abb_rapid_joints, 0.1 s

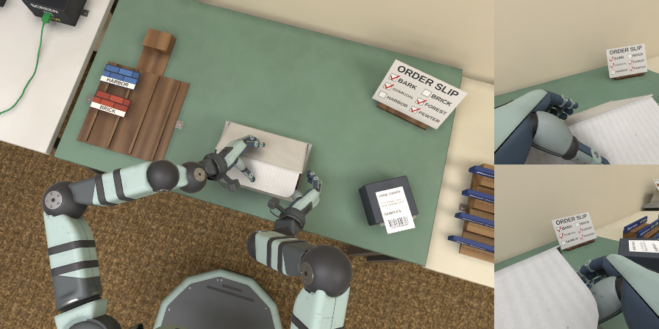R joints 122 -3 36 117 70 45 115, 561 -111 108, 74 41 -54, 49 -87 1, 41, tips 12 12 104, 18 66 105, 3 66 105, -11 66 102. L joints 90 38 100 106 50 23 -15, 557 10 168, 4 -65 -76, -100 -4 -2, 79, tips 13 6 104, 17 -85 105, 3 -86 105, -10 -85 102. Torso joints 654. Base. Camera 311 -51 1190, 22 8 -97, 28 -96 -1
T_ROB_R: MoveAbsJ [121.5,-3.3,35.8,116.8,70.0,45.0,114.9], vmax, fine, tool0;
T_ROB_R: g_MoveTo 41.3;
T_ROB_R: Set_thumb [12.5,11.7,104.4];
T_ROB_R: Set_index [17.8,65.7,105.3];
T_ROB_R: Set_middle [3.5,65.6,105.4];
T_ROB_R: Set_ring [-10.7,65.7,102.3];
T_ROB_L: MoveAbsJ [89.5,37.9,99.8,106.2,50.4,22.5,-15.1], vmax, fine, tool0;
T_ROB_L: g_MoveTo 79.2;
T_ROB_L: Set_thumb [12.6,6.3,104.5];
T_ROB_L: Set_index [17.4,-85.4,105.4];
T_ROB_L: Set_middle [3.2,-85.5,105.4];
T_ROB_L: Set_ring [-10.4,-85.4,102.5];
Set_torso [653.5];
Set_base [0.0,0.0,0.0];

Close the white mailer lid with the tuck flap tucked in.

T_ROB_R: MoveAbsJ [122.7,-5.9,34.7,120.0,71.7,44.4,120.6], vmax, fine, tool0;
T_ROB_R: g_MoveTo 40.5;
T_ROB_R: Set_thumb [12.5,12.7,104.4];
T_ROB_R: Set_index [17.6,65.3,105.7];
T_ROB_R: Set_ring [-10.6,65.9,102.3];
T_ROB_L: MoveAbsJ [89.4,37.8,99.7,106.0,50.3,22.7,-15.5], vmax, fine, tool0;
T_ROB_L: g_MoveTo 75.5;
T_ROB_L: Set_thumb [10.8,2.7,105.6];
T_ROB_L: Set_middle [3.3,-85.3,105.3];
T_ROB_L: Set_ring [-10.3,-84.9,102.4];
Set_base [0.0,0.2,0.0];
